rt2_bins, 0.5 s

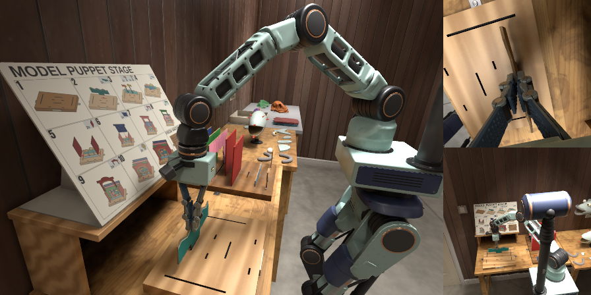R 495 396 75, 1 1 -100, 100 -1 1, 3. Base. Camera 302 857 448, 25 -91 -33, -96 -27 3

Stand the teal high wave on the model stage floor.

0 128 128 119 128 128 128 255 128 128 128
